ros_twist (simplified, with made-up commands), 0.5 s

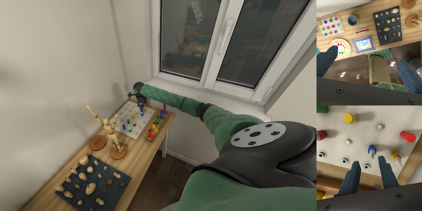R 826 -401 875, -1 1 -100, 84 -54 -1, 33. L 564 310 1550, 0 0 -100, 0 -100 0, 110. Base. Head -37 43. Camera 131 -48 1652, 58 -43 -69, -60 -80 1

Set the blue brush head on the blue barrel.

right_twist: {linear: {x: 0.007, y: -0.002, z: -0.004}, angular: {x: -0.01, y: 0.01, z: 0.01}}
right_gripper: {position: 0.033}
left_twist: {linear: {x: -0.002, y: -0.001, z: 0.001}, angular: {x: 0.00, y: 0.00, z: 0.00}}
left_gripper: {position: 0.110}
cmd_vel: {linear: {x: 0.000, y: 0.000}, angular: {z: 0.000}}
head: {pan: 0.00, tilt: 0.00}
